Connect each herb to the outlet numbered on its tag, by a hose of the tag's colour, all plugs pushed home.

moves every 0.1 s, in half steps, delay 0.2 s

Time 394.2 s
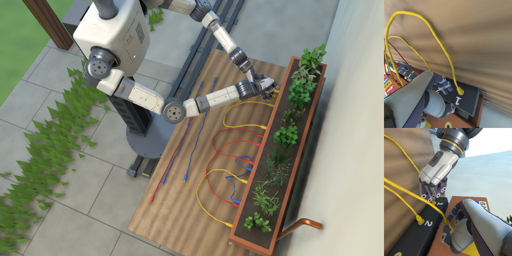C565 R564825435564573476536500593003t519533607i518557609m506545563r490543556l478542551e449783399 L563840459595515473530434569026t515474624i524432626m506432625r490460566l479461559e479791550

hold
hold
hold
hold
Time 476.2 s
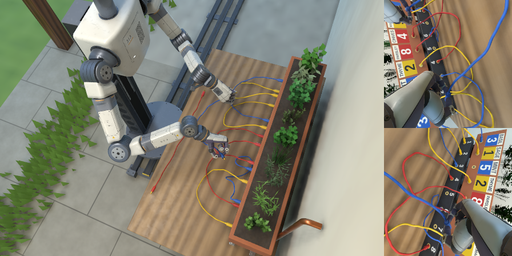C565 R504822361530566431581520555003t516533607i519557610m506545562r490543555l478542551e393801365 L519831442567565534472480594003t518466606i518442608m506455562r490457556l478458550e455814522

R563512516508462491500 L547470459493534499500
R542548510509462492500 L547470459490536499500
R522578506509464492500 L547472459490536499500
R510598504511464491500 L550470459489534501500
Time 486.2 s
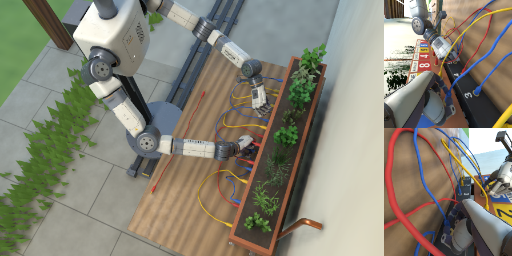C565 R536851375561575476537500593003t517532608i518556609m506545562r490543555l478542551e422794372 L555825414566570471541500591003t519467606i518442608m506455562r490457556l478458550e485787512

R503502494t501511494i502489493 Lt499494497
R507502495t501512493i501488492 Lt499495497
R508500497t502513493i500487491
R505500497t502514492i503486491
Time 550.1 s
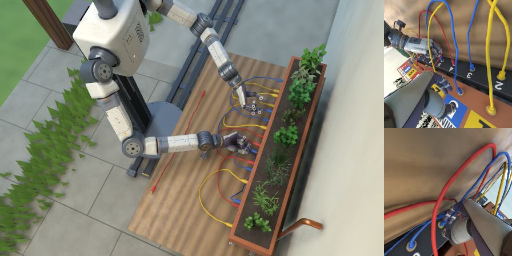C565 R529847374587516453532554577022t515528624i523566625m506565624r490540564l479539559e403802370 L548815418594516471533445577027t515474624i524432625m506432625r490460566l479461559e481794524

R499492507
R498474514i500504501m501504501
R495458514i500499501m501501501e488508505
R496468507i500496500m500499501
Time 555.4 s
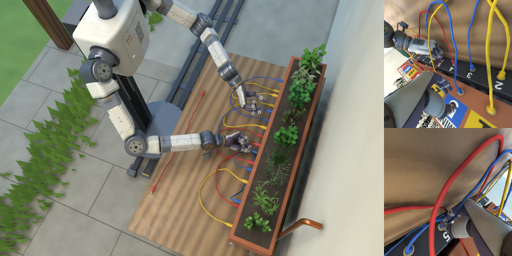C565 R532848375587516453532554578000t517546623i526546624m507547623r490542556l478542551e406802372 L548815418594516471533445577027t515474624i524432625m506432625r490460566l479461559e481794524

Ri494489495
Ri495486494
hold
hold
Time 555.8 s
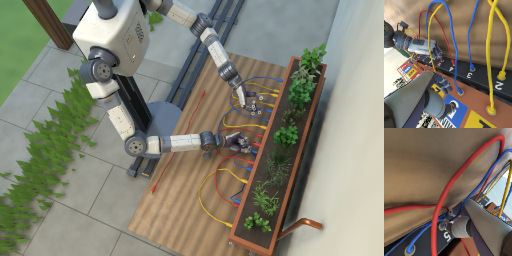C565 R532848375587516453532555577000t517547623i525550625m507546623r490543556l478542551e406802372 L548815418594516471533445577027t515474624i524432625m506432625r490460566l479461559e481794524

R511496494t501525488m498491495
R509496492
R509496492
R510496495
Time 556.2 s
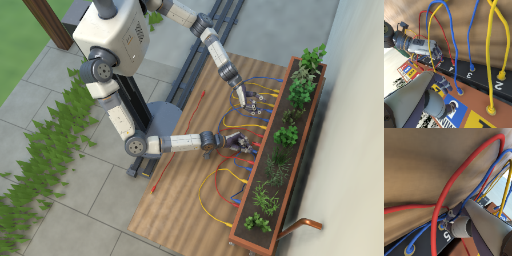C565 R532848374587516453532555577000t516549623i526549625m505545623r490543556l478542551e406802371 L548815418594516471533445577027t515474624i524432625m506432625r490460566l479461559e481794524

R510496495
R510496495
hold
hold
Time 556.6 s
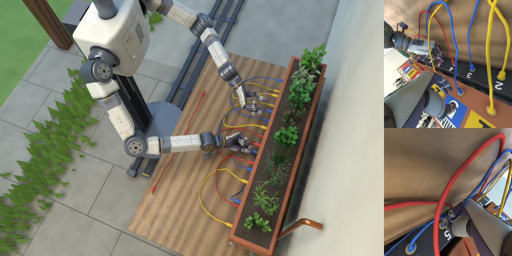C565 R532847374587516453532555577000t516551622i526549625m505544622r490543556l478542551e406801371 L548815418594516471533445577027t515474624i524432625m506432625r490460566l479461559e481794524

R510496495
hold
R508494497
R507494495t502516492i494488495m500497499
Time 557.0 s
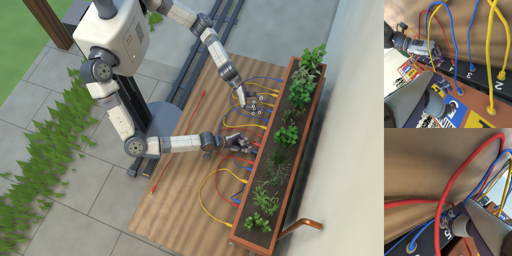C565 R532847374587516453532555577000t516552622i526549625m505541620r490543556l478542551e406801370 L548815418594516471533445577027t515474624i524432625m506432625r490460566l479461559e481794524

R508494494t501511495i495491496m500499500l500500501
R508496494t501505498i496492497m501502502r500499501l501499502
Rt501500500i498494498m501505503r500499503
R507498495t500499500i498495498r500499504l501499503
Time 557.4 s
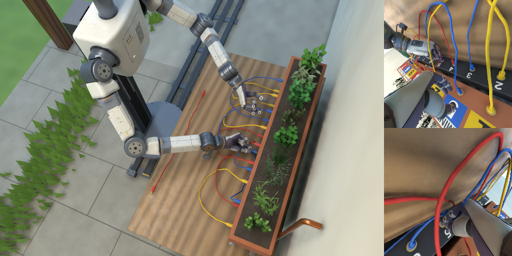C565 R532847373587516453532555578000t515552622i524550626m505540620r490543556l478542551e406801370 L548815418594516471533445577027t515474624i524432625m506432625r490460566l479461559e481794524

Rl500499503
Rr500499503l500499503
hold
Rt500501500
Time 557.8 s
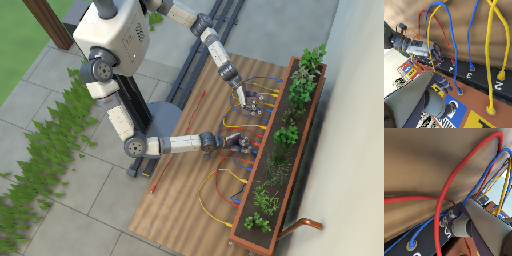C565 R532846373587516453532554578000t515550622i525550626m505540620r490541561l478540555e406801370 L548815418594516471533445577027t515474624i524432625m506432625r490460566l479461559e481794524

R510498495
R511498494m501506504
R512498492
R514500491
R516500491
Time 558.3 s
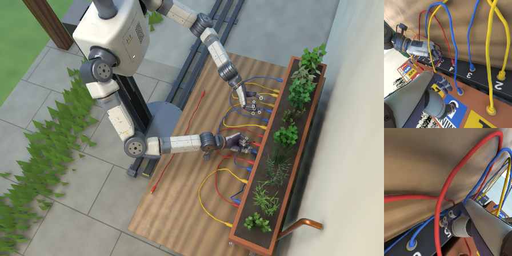C565 R532846373587516453532554578000t516550622i525550626m505540620r490541562l478540556e406800369 L548815418594516471533445577027t515474624i524432625m506432625r490460566l479461559e481794524

R515502492i498495498
Rt500503499m501505503
Rt501505499i498494498
Rt501506498m501504503r500500499l501500499
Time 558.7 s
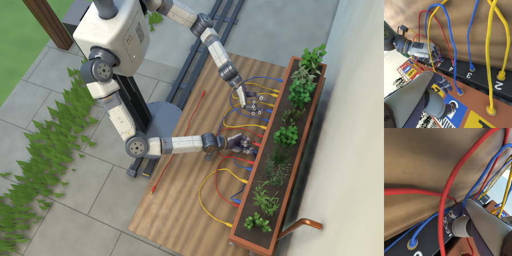C565 R534846372587516453532554578000t515550622i525549625m505540620r490541562l478540556e408799369 L548815418594516471533445577027t515474624i524432625m506432625r490460566l479461559e481794524

Rt501507497i497493497
Rt501508497m500502502
R503502497t501509496i496492496r500501498l500501499
R500500500t501510496i496491497m500501501l500501498
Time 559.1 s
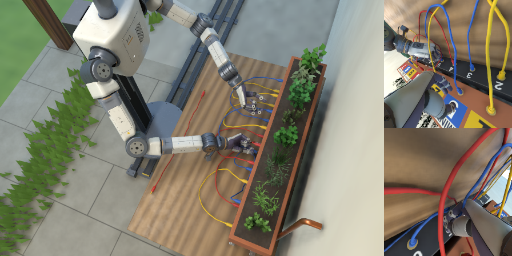C565 R534846372587516453532554578000t516550623i525549625m505540620r490541561l479540555e408799369 L548815418594516471533445577027t515474624i524432625m506432625r490460566l479461559e481794524

R497500503t501508497i497492497m500502502r500501497
R493500505t501506498i498493497m501503502l500501498
R489502506t501505498i498493497r500501497l500501498
R485504511t501504499m501504503
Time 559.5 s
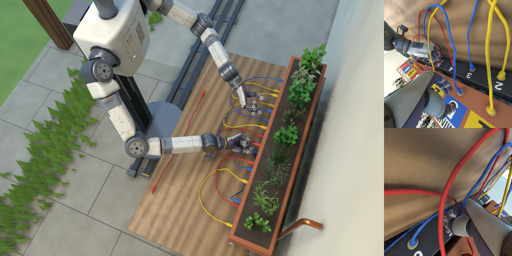C565 R533846372587516453532554577000t515551623i524550626m505540620r490542558l479541553e407799369 L548816418594516471533445577027t515474624i524432625m506432625r490460566l479461559e481794524

R481504512t500503499i497494498
R480504514t500502499i497494498m501504503
R485502511t500497500i498497499m501508503r500499501l501499501
R492504509t499487501i500506500m502516504r500499504l501498503
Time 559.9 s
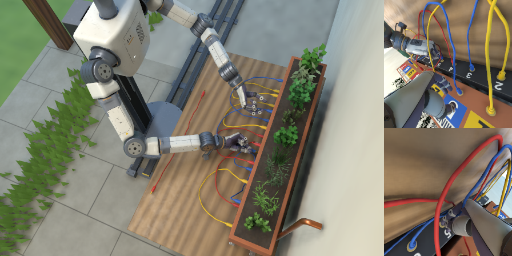C565 R530847374587516453532554577000t516551623i525551626m505540621r490543556l478542551e404802370 L548815418594516471533445577027t515474624i524432625m506432625r490460566l479461559e481794524

Rt499479502i499511500m501519504r500499506l501498507
R499504504t499478503i499514501m501522506r500499505l500499504
R500502503i499512499m501524506r500500502l500500502
R502504504i498507499m500517503r500500502l500500502
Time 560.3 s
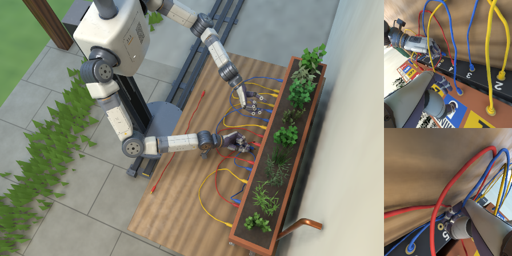C565 R529847375587516453532554577007t516536624i525561626m506556623r490541562l479539557e402803371 L548816418594516471533445577027t515474624i524432625m506432625r490460566l479461559e481794524

Ri498503498m500512501
R502504504r500500502
R500504503i499499499r500500502l500500501
R500504503i499497500m500502501
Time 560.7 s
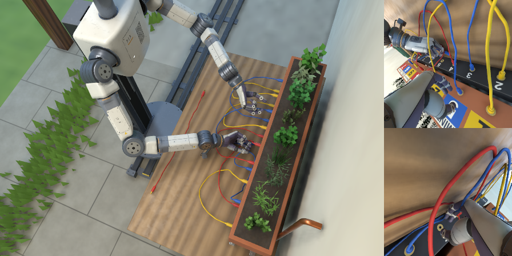C565 R529848376587516453532554577025t515530625i523569625m506569625r490541564l479539558e403803372 L548815418594516471533445577027t515474624i524432625m506432625r490460566l479461559e481794524

Ri500496500m500501501r500499501
Ri500496500m501500501
Ri500496500m501500501
Ri500496500m501500501
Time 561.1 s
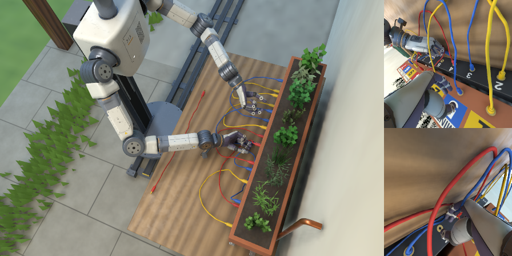C565 R529848376587516453532554578023t515529625i523567625m506568626r490541566l478539559e403804372 L548815418594516471533445577027t515474624i524432625m506432625r490460566l479461559e481794524

Rm501500500
Rm501500500
Rm501500500
hold
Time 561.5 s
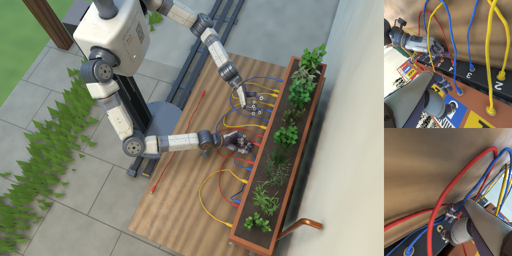C565 R529848376587516453532554577021t515529625i524564625m506566626r490540566l478539559e403804372 L548815418594516471533445577027t515474624i524432625m506432625r490460566l479461559e481794524

Rm500500499
Ri500499501
hold
Rm500501501
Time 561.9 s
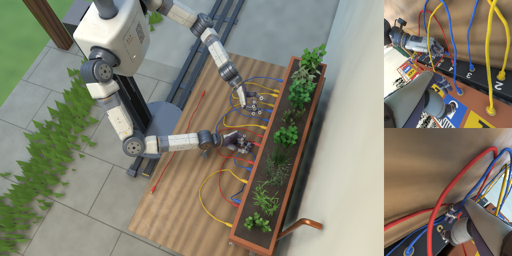C565 R529848376587516453532554577020t515529625i524563625m506564625r490540566l478539559e403804372 L548816418594516471533445577027t515474624i524432625m506432625r490460566l479461559e481794524

Ri499499500m500501501
hold
Ri499499499
hold
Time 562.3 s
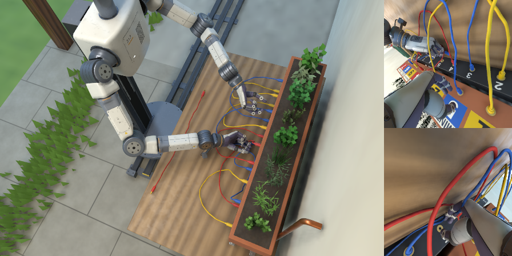C565 R529848376587516453532554577020t515529625i523564626m506564625r490540566l478539559e403804372 L548816418594516471533445577027t515474624i524432625m506432625r490460566l479461559e481794524

R492498503506502503500i500500499
R482492505512502505500
R468486509519504506500m501502501
R460480512526504507500e461500487
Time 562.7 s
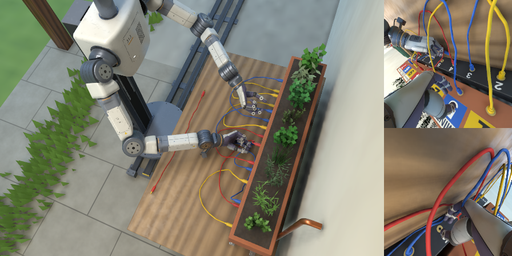C565 R528848377586518452532553579020t515529625i523563625m506564625r490540566l478539559e402804372 L548816418594516471533445577027t515474624i524432625m506432625r490460566l479461559e481794524

R460484512530506508500e462498485
R467486510530506508500i500501501e474492482
R474492509532506510500e482490481
R479496508535506509500m500499500e486488482
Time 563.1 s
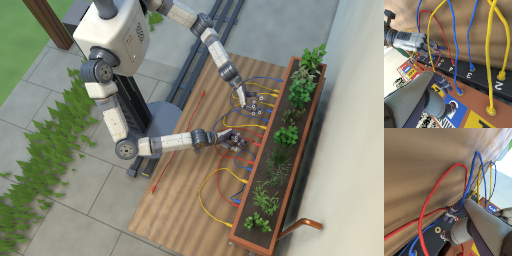C565 R520845379583531454533539586021t515529625i523564625m507566626r490540566l478539559e395803369 L548815418594516471533445577027t515474624i524432625m506432625r490460566l479461559e481794524

R482500508535506509500i501500500m500499499e491486484
R483500507533506508500e493486483
R482498505532506510500m499499499
R483500507532506510500
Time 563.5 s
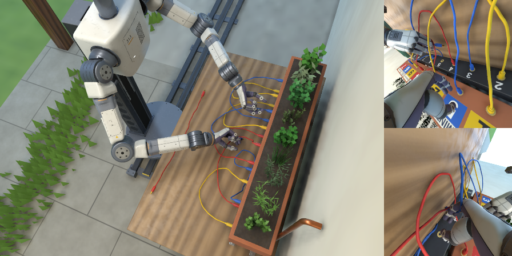C565 R516845381579547460535520592020t515529625i524564626m507565626r490540566l478539559e392801365 L548815418594516471533445577027t515474624i524432625m506432625r490460566l479461559e481794524

R486500506527506508500
R490500505522504506500i499500500
R493500502i499500499
R497500500504500501500
